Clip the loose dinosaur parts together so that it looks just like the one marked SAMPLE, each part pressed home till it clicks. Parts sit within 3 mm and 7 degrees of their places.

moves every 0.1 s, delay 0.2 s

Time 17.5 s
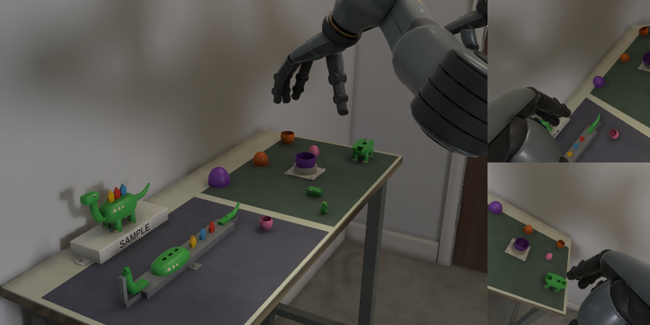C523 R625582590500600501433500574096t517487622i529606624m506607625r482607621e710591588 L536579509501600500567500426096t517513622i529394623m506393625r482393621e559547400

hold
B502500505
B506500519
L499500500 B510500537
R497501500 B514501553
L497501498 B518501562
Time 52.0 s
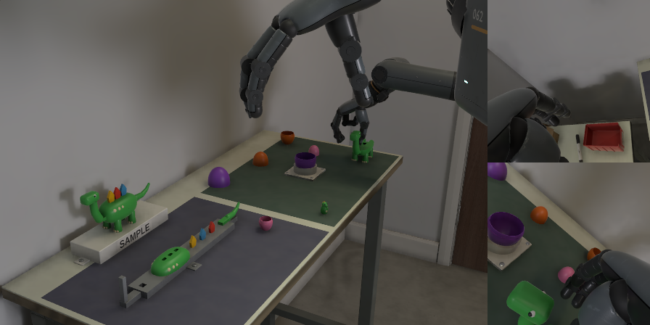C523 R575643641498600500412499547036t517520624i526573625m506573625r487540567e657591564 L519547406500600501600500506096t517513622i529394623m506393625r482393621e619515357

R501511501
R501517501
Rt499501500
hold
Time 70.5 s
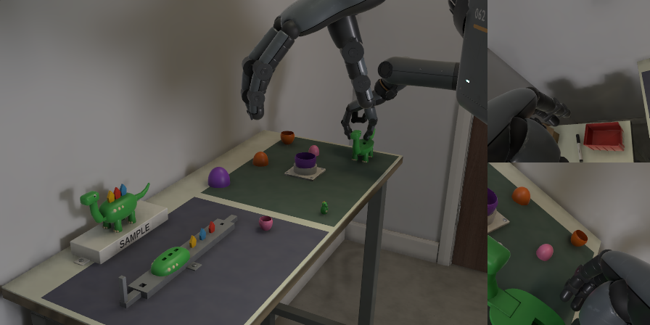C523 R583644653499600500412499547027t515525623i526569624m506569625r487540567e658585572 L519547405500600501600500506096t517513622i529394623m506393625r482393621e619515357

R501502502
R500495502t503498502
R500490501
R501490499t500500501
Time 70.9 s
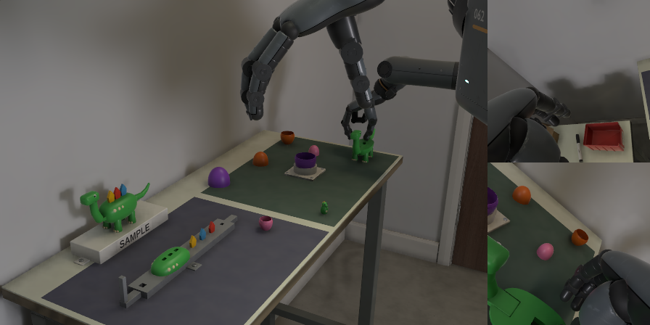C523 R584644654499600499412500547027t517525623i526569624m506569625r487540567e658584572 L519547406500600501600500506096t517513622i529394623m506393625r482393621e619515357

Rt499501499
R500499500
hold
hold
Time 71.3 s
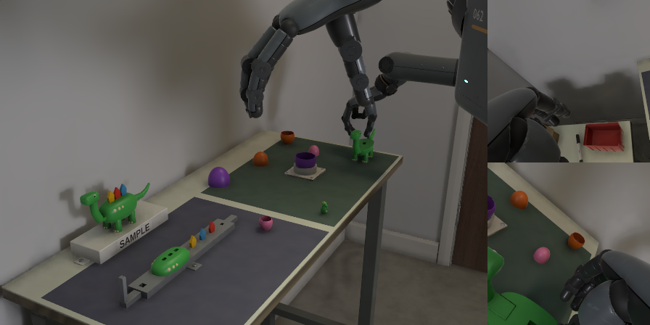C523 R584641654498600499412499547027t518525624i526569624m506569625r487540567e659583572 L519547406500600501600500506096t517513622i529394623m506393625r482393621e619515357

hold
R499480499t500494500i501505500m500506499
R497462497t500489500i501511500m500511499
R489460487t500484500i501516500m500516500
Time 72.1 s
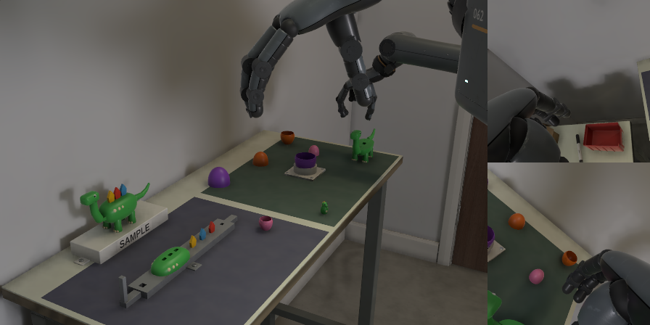C523 R577625646499600500412499547060t517509624i527585625m506585624r487540567e663580571 L519547406500600501600500506096t517513622i529394623m506393625r482393621e619515357

R466500458500501500500
R466501458
R466501457
R466500457
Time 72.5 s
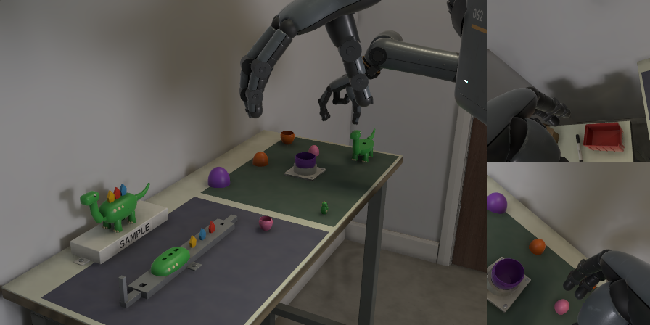C523 R563624627499600500412499548065t517506624i527587624m506587625r487540567e660586567 L519547406500600501600500506096t517513622i529394623m506393625r482393621e619515357

R467500458
R467500458
R466500457
R466500457
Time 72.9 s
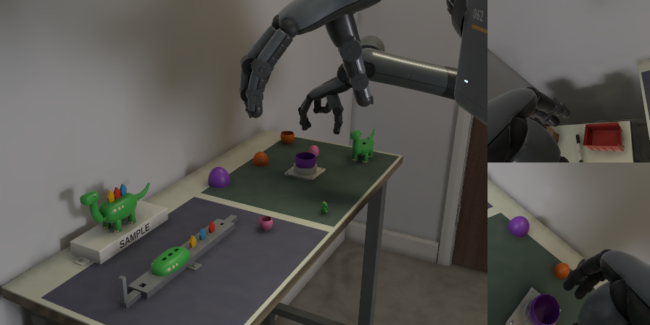C523 R548625609499600500413499548065t517506624i527587624m506587625r487540567e653593565 L519547406500600501600500506096t517513622i529394623m506393625r482393621e619515357

R467500457
R467500457500500500500
R467500457
R467500457
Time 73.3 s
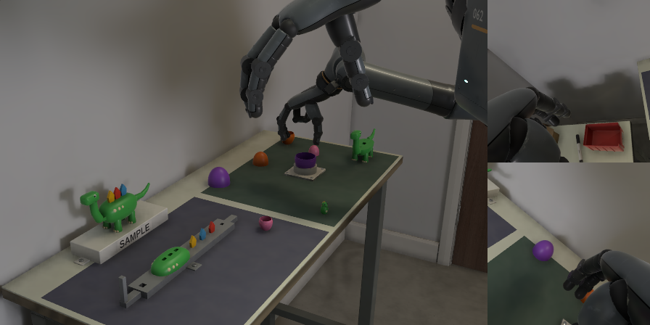C523 R533624589499600500413499549065t517506624i527587624m506587625r487540567e640601565 L519547406500600501600500506096t517513622i529394623m506393625r482393621e619515357

R467500457
R467500457
R467500456
R468500457
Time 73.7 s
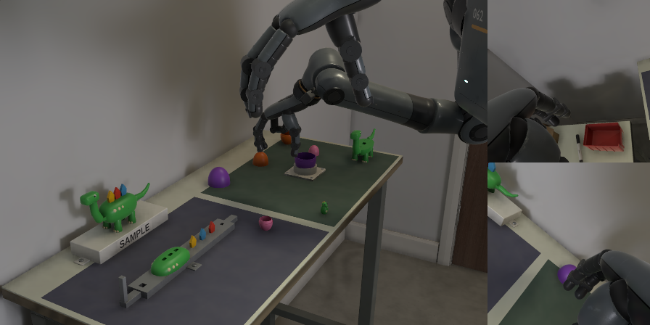C523 R519625571499600500413499549065t517506624i527587624m506587625r487540567e624607563 L519547406500600501600500506096t517513622i529394623m506393625r482393621e619515357

R468500457
R468500457
R468500457500500500500e460502485
R467500456e460500483
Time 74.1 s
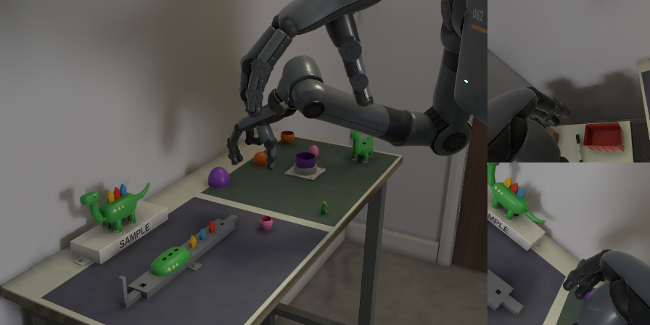C523 R504625552499600500413499549065t517506624i527587624m506587625r487540567e606611556 L519547406500600501600500506096t517513622i529394623m506393625r482393621e619515357

R468500457e462498480
R468499456e463496478
R468499456e461491484
R468500457e461487489
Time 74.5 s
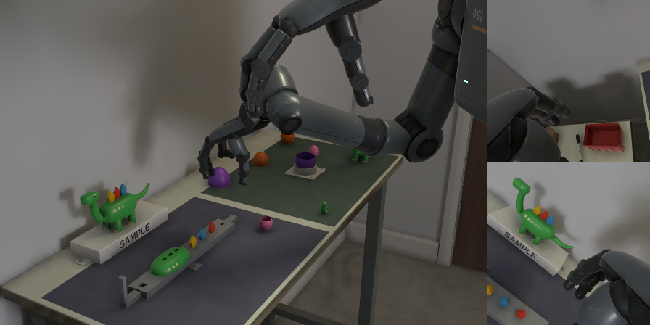C523 R489625533500600500413500550065t517506624i527587624m506587625r487540567e588610548 L519547406500600501600500506096t517513622i529394623m506393625r482393621e619515357

R469501458e461484489
R469505458e462482489
R471511460e465480490
R479526472e479487491
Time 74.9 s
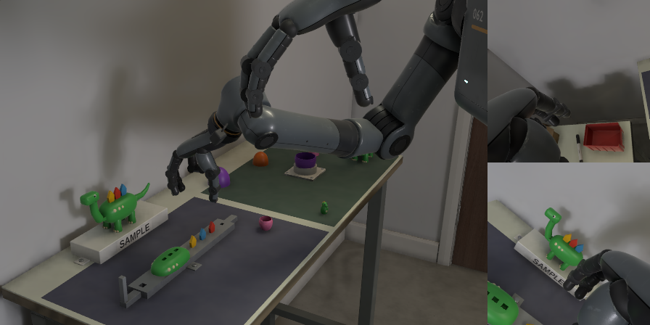C523 R475625514500600501414500550065t517506624i527587624m506587625r487540567e570603543 L519547406500600501600500506096t517513622i529394623m506393625r482393621e619515357

R489538484e492495497
R497537493e497498504
R500527500e500500505
R501515502
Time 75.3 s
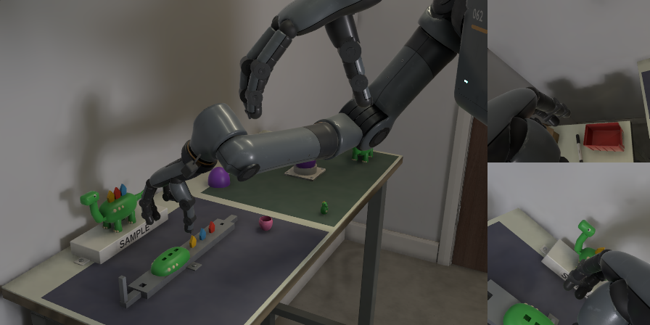C523 R467637503500600501414500551065t517506624i527587624m506587625r487540567e564599541 L518547406500600501600500506096t517513622i529394623m506393625r482393621e619515357

R501505501500500500500
hold
hold
R501509500499501500500
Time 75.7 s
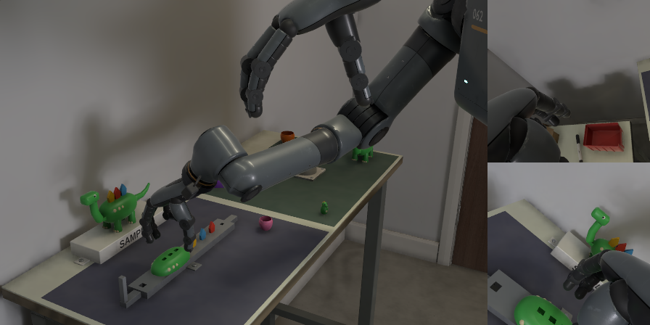C523 R467643504500600501414500551065t517506624i527587624m506587625r487540567e564599541 L519547406500600501600500506096t517513622i529394623m506393625r482393621e619515357

R501517501499502500500
R501517501
R501514500
R501511499
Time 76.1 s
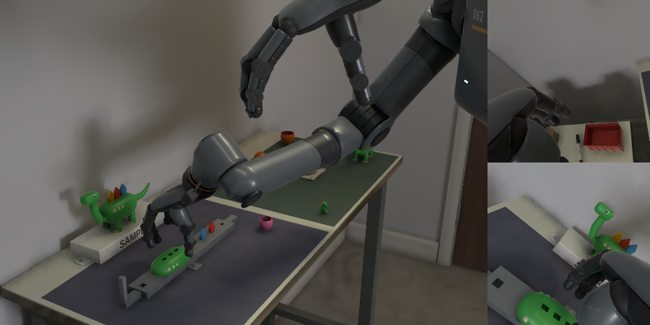C523 R467647504500600500415500552065t517506624i527587624m506587625r487540567e565599540 L519547406500600501600500506096t517513622i529394623m506393625r482393621e619515357

R500507500
R500503500
hold
hold
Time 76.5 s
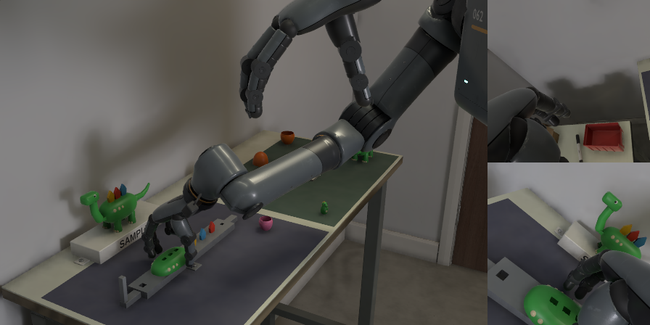C523 R467651504500600500415500552065t517506624i527587624m506587625r487540567e565600540 L519547406500600501600500506096t517513622i529394623m506393625r482393621e619515357

hold
Rt500506500i499494500m500495500
hold
Rm500495500
Rt500505500i500495500m500495500
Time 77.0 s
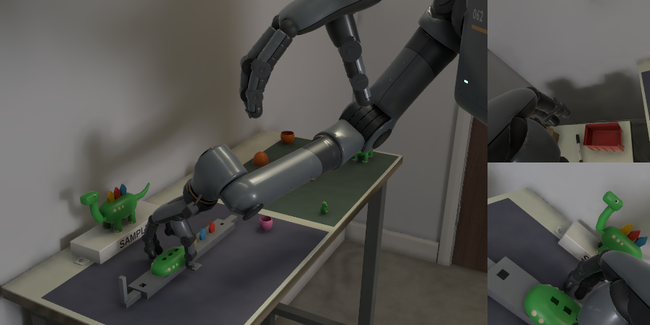C523 R467651504500600500415500552058t517509624i527583625m506584625r487540567e565600540 L519547406500600501600500506096t517513622i529394623m506393625r482393621e619515357

Ri500495500m500495500
Rt500504500i500495500m500495500
Rt500504500i500495500m500495500
Rt500504500i500500501m500495500
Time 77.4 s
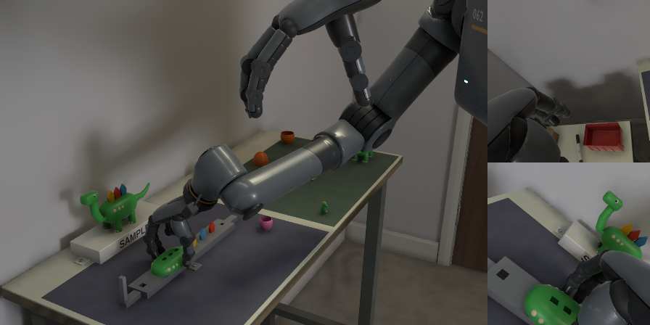C523 R467651504500600500415500552048t517514624i526578625m506578625r487540567e565600540 L519547406500600501600500506096t517513622i529394623m506393625r482393621e619515357

Rt500504500i500501500m500495500
Rt500503500i500498500m500499500
Rt500508499i500495499m500497499r500500498
Rt500512498i499493499m500494498r500500497
R500499500t501512498
R500497500t501513498i499492499m500492498r500500497
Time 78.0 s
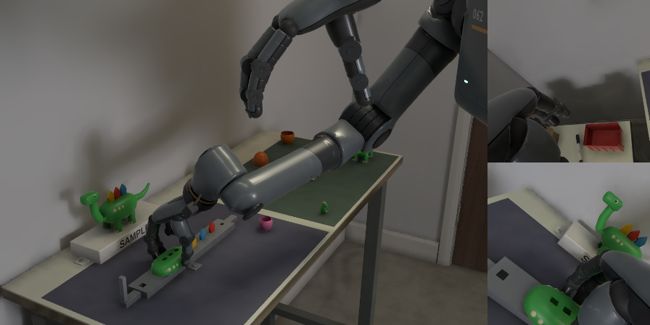C523 R467651504500600500415500552043t517517624i526576625m506576625r487540565e565600540 L519547406500600501600500506096t517513622i529394623m506393625r482393621e619515357

R500495500t501513498r500500497
R500493500
R500489500r500500497
R500482500
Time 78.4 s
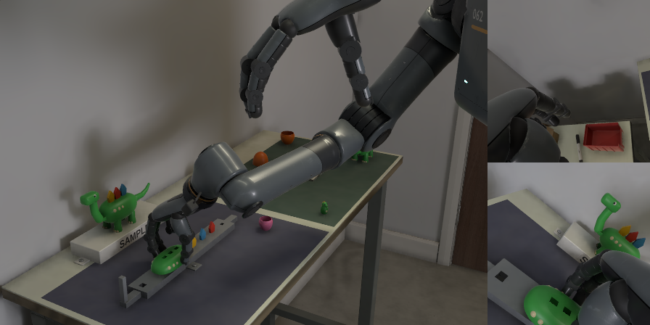C523 R467650504500600500415500552042t517517624i526576625m506575625r487540562e565600540 L519547406500600501600500506096t517513622i529394623m506393625r482393621e619515357

R500472501
R500460501500501500500r500501497e494495505
R505456507e497496510
R513459519e505501518
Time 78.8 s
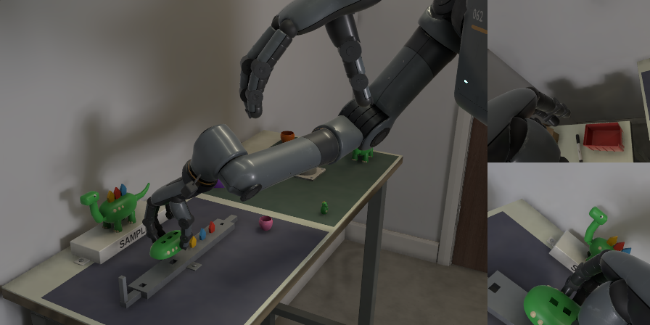C523 R467637504500600500415500552042t517517624i526576625m506575625r487541559e564599541 L519547406500600501600500506096t517513622i529394623m506393625r482393621e619515357

R522471529
R529486538r500501499
R532497543
R533500544500499500500
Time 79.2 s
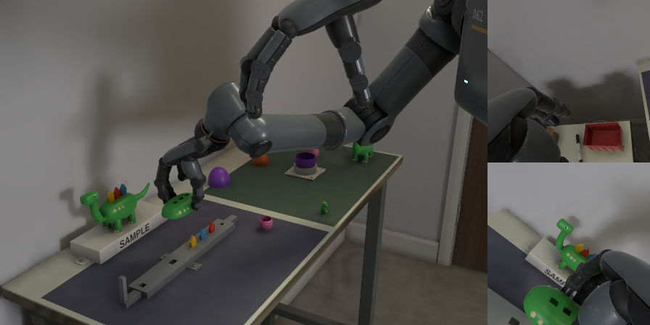C523 R476624515499600500415500552042t517517624i526576625m506575625r487542557e570601552 L519547406500600501600500506096t517513622i529394623m506393625r482393621e619515357

R534500543
R534501543e539502532
R533501543e540498531
R534501543
